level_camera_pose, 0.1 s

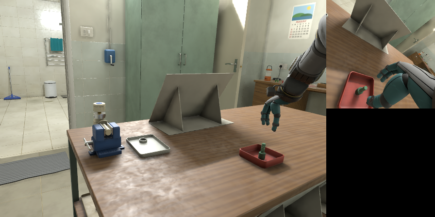R 358 212 671, 0 100 1, 2 -1 100, 45, tips 13 10 105, 20 68 105, 6 68 105. Base. Camera 350, 1 25 97, 100 -4 0
R590553418500600501502499600045t500500500i500500500m500500500 B500500500

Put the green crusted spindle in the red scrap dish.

R588546408499600500502500600045
